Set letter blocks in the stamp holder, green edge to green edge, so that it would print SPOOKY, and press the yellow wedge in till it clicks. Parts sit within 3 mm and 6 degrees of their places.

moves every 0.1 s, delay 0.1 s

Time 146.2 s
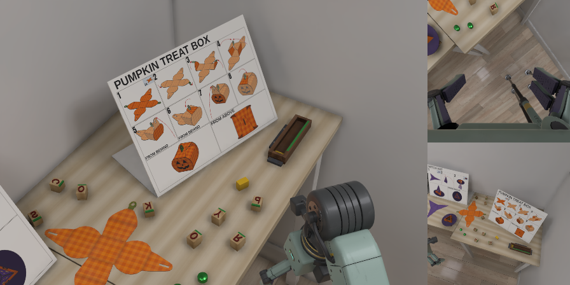C544 R537706379492597523594500533120e570703301

hold
B501502500
B505507500
B511514500
B517521500
B522528500
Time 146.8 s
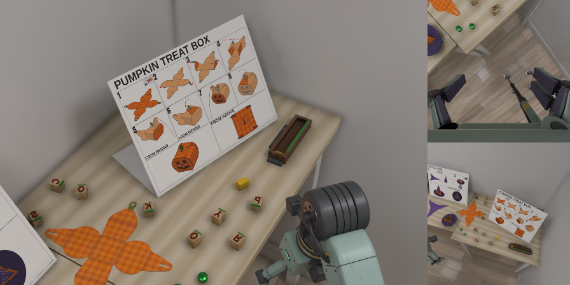C544 R533706379492597523594500533120e564703301

B526533500
B529537500
B531540500
B532542500
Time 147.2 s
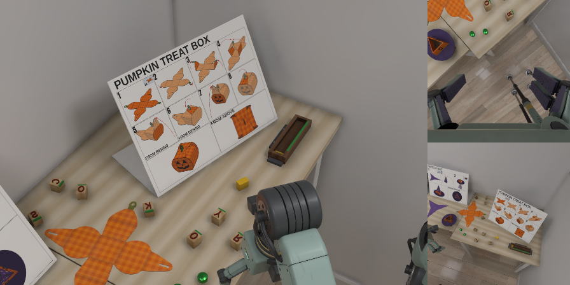C544 R518706380492597523594500533120e551703302

B533543500
B532542500
B531540500
B528536500
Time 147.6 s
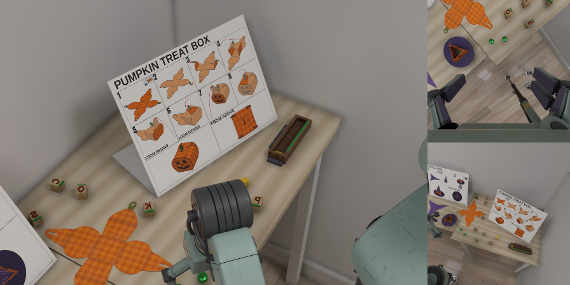C544 R496706380492597523594500533120e529703302

B525533500
B520526500
B516521500
B511514500
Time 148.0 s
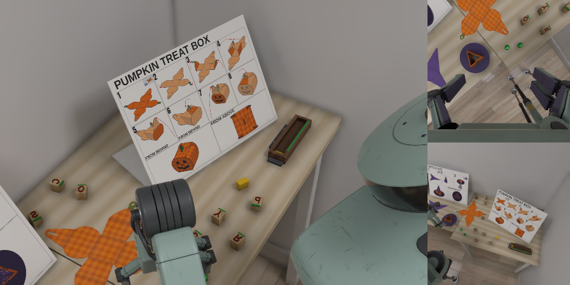C544 R479706380492597523594500533120e512703302

hold
hold
hold
hold
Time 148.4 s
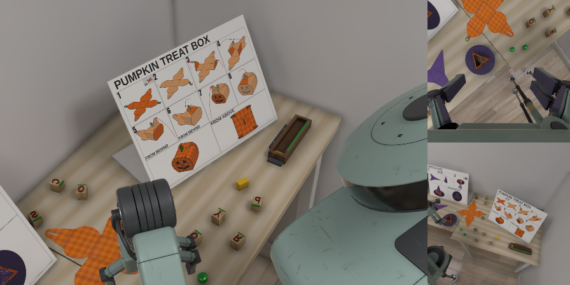C544 R474706380492597523594500533120e507703302

hold
hold
hold
R489502513499503502460e498485503
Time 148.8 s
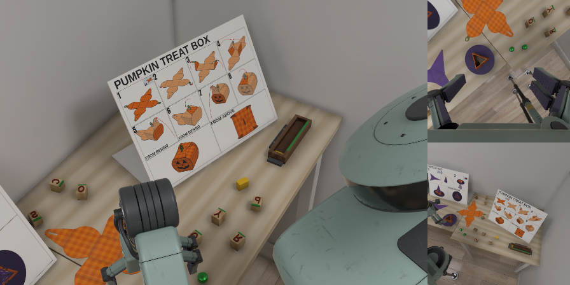C544 R474706380492597523594500533120e507703302

R478504526499507506460e498471506
R467506540497513510460e494457512
R461506545496517513460e482463521
R456506551494522516460e468475530
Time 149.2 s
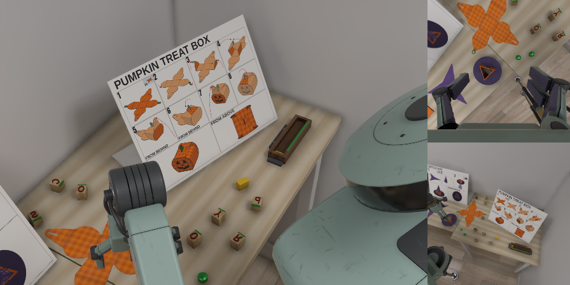C544 R465707391486597521597510521106e506694305

R455507551494524518460
R455508550492525518460
R455507549491526517460
R454508549490527515468
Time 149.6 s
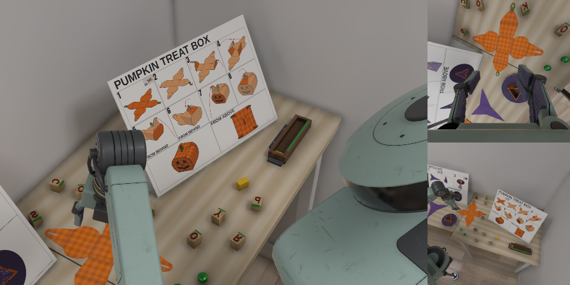C544 R446710411471594517594531486070e491686318

R452509549490528513500
R451510546490526510500e468508545
R450511544491525508500
R449513541491523506500
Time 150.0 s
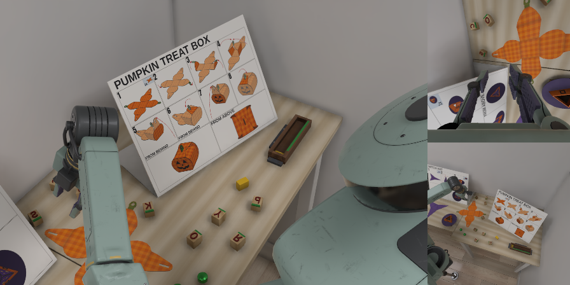C544 R426714430464592516576539448042e478686336

R448513538492521505500
R454511532494516504500
R462510524496511503500
R478506514
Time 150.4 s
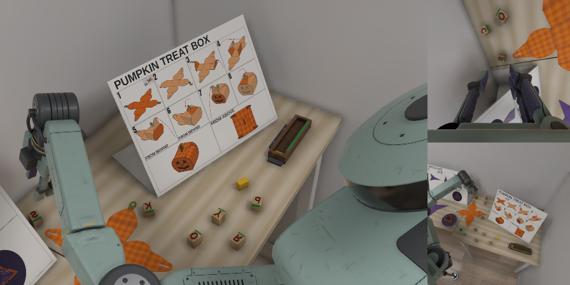C544 R407719444464592516558536427042e469688355

R491502505500502502500
hold
hold
R499509501499500498500
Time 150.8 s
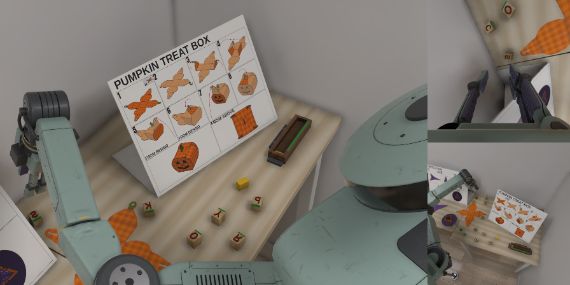C544 R403720446462591517555536425042e467689360

R497519502496499495500
R494530502493499490500
R493535503491499487500
R493539502490499485500
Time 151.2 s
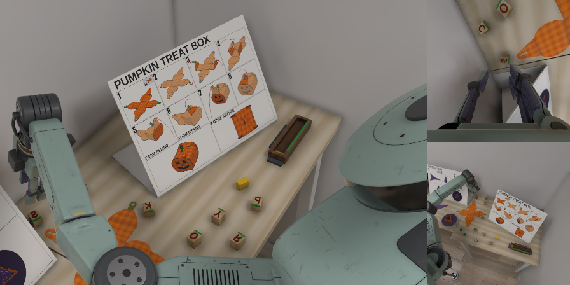C544 R401728447472595510559526423042e466690364

R493538503489499486500
R494537502490499488500
R495534502493499491500
R497526501496499495500
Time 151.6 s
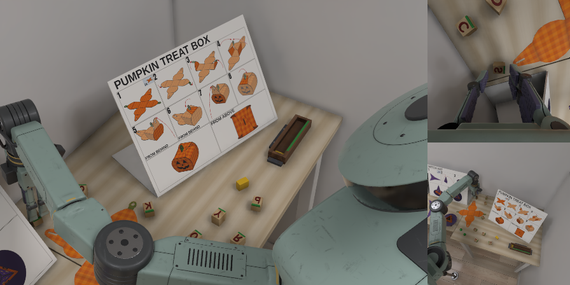C544 R399744448490599497562503422042e463696381

R499517500
R500508500
hold
hold
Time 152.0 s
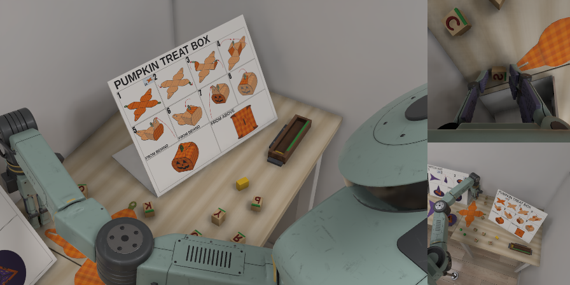C544 R398750448493600494563500422042e463699385

hold
R499499500500500500482
hold
R500500500
hold
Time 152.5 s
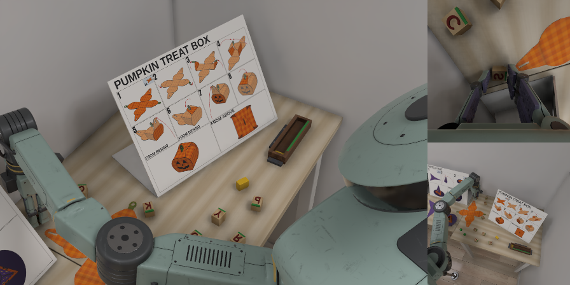C544 R398750448493600494563500422031e463699386

hold
hold
R500491500501500501494
R500476500503500501500
R507459499506499503500
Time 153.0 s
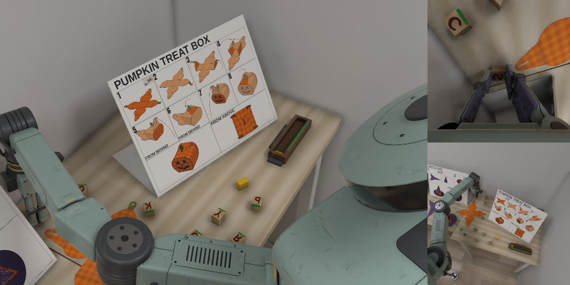C544 R398748448493600495563501422028e463699385

R519450498511499504500
R534458496513499505500e505489445
R548476493514498505500e507501436
R559491494513498504500e509511438
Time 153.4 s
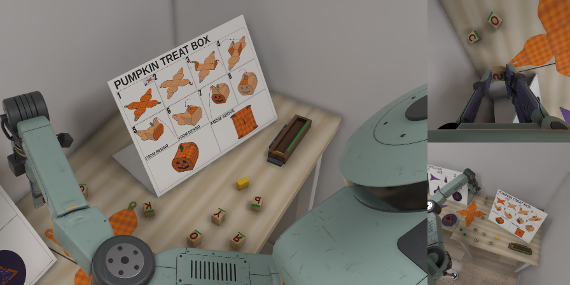C544 R408730447485598510563517425028e464692371

R566497496513498503500e512512443
R569499502512498502500e511512458
R569501511511497502500
R567501520509497501500
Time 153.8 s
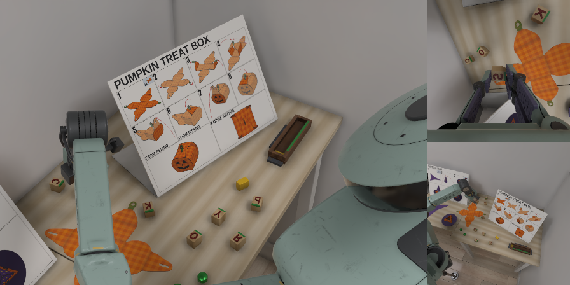C544 R434729447478594526564534431028e469696348

R564501526508497500500
R563501532506497499500
R559501536504497498500
R559500540502497498500
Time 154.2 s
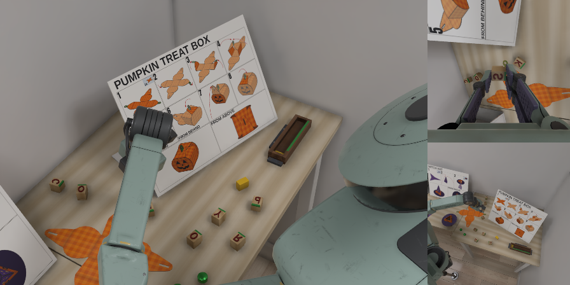C544 R460729458475591534567541438028e469696348

R557500540502496498500
R557500541501496498500
R555501541501496498500
R557501542501496497500
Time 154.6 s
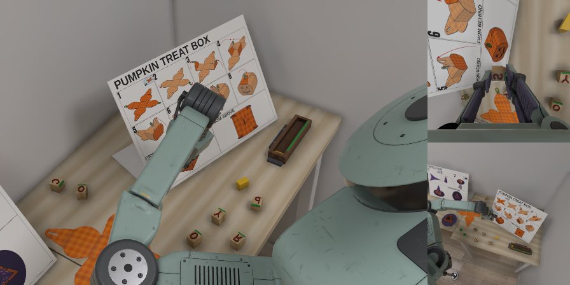C544 R483729474476591534571541443028e466688367

R557500542501496497500e506486566
R556500541499497497500e511488568
R557500542497497496500
R557500541495496496500
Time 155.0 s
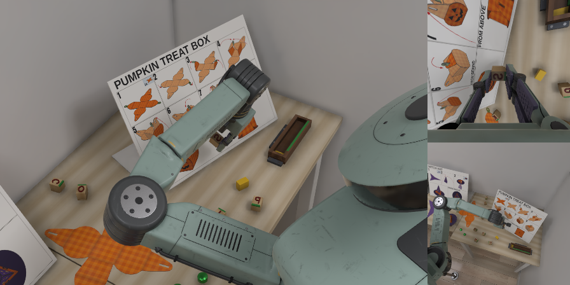C544 R505729492477592532576537447028e468681394

R555500540494496495500
R555500539492496495500
R555500540490496494500
R556500540489497494500
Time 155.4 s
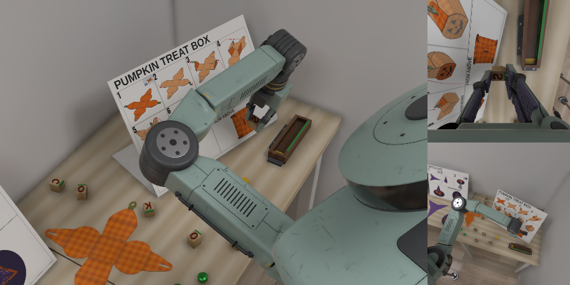C544 R528729508482596520581526448028e480677423

R557501540488497493500
R553508537488497494500
R548522533486497493500
R535532524488498494500
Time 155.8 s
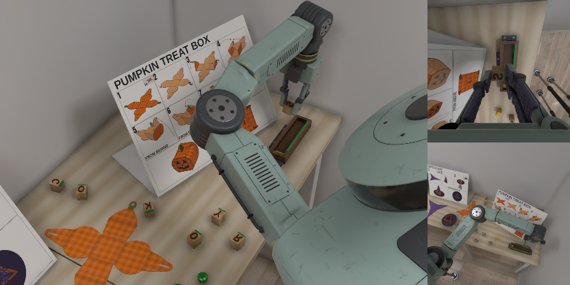C544 R551731524491600502586509449028e501680448

R518531513
R505521504499500499500
R498510500
hold
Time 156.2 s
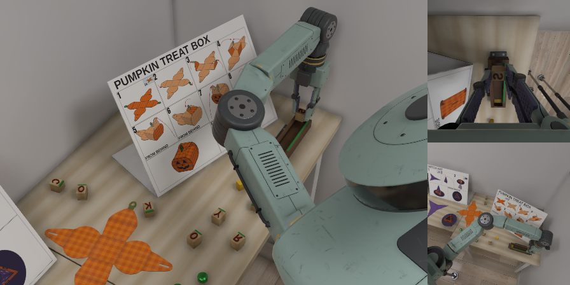C544 R558742529495600493587500450028e512688458

hold
hold
hold
hold
R500502500
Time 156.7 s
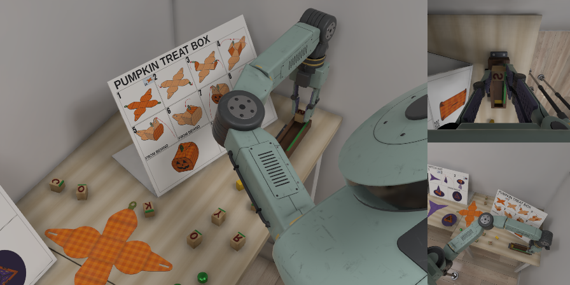C544 R557742529495600493587501450028e512689458

R501504499
R501506499499500500500
R500505499
R499504500
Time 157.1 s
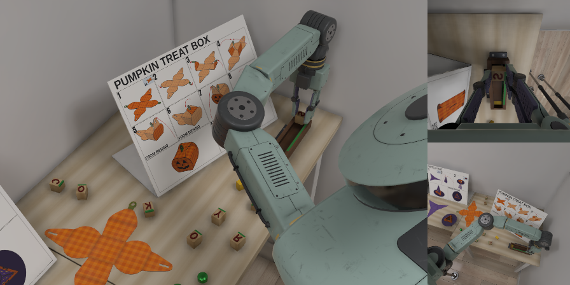C544 R558744529495600492586500450028e512689458

R498502501
R498502501
R499503501
R500505500
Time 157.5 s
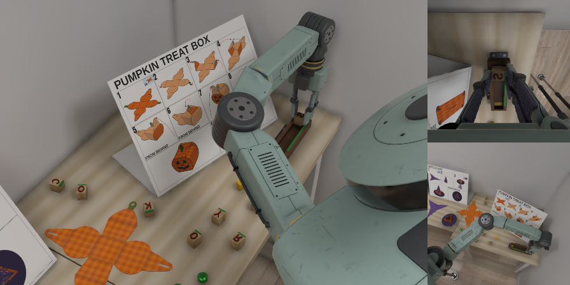C544 R557745529495600492587500450028e512690458

R501506500
R501505501
R501503503
R501502503
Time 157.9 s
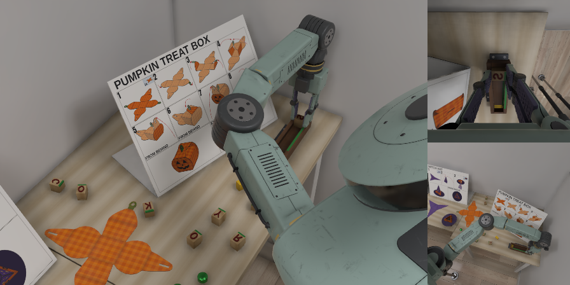C544 R557747530495600492586500450028e512691458

hold
hold
R500501500500500500500
hold
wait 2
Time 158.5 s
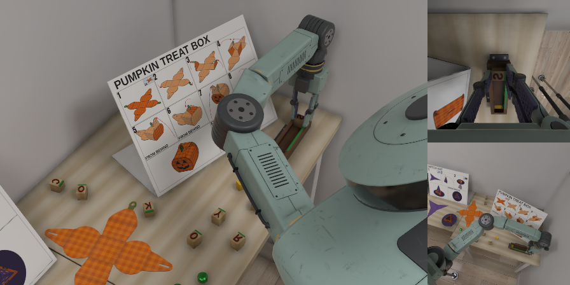C544 R557747530495600493586500450028e512691458

R500501501500500500514
hold
hold
hold
hold
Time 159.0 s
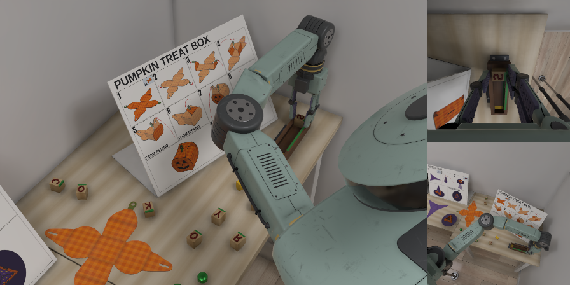C544 R557747530496600493586500450040e511691458

hold
R500497500
R501485500499501500500
R499474495501504500500
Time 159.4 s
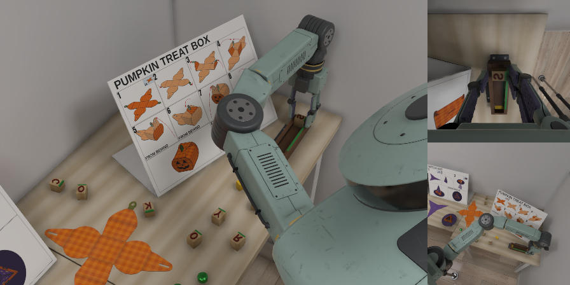C544 R557746530496600493586500450042e511691458

R492471480504511500500
R482477462507518500500
R477489452508524501500
R475498447509528502500
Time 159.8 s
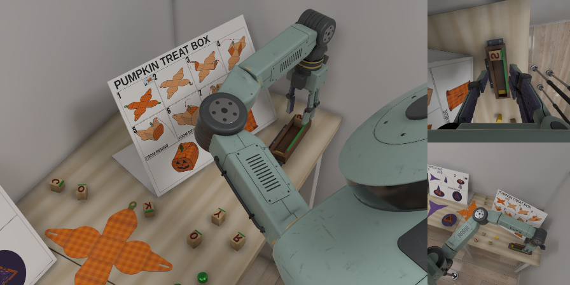C544 R553736520495600501576505435042e503685451

R476503446509531503500
R475503445508533504500
R475503446506534506500
R476503446503534506500
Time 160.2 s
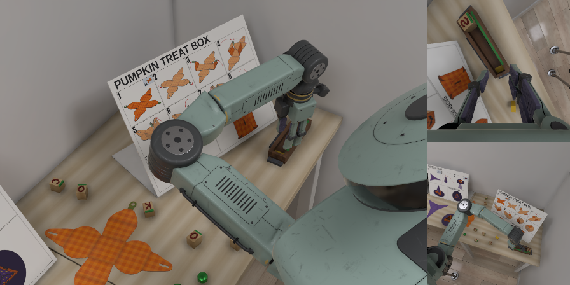C544 R543737498493598517541518410042e482683430

R475504445500533506500
R475503445498531506500e474516448
R475503445497528506500
R477503448497524505500
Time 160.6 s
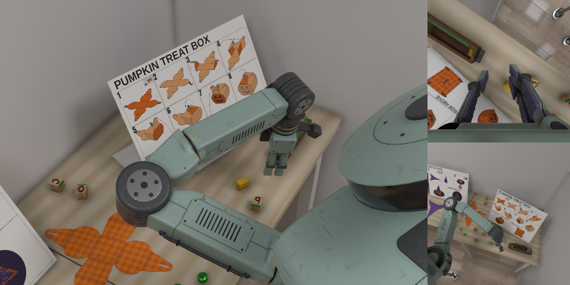C544 R533738476493597522496521402042e470687408

R480503454498518504500
R485503464498512503500
R492502481498506502500
hold
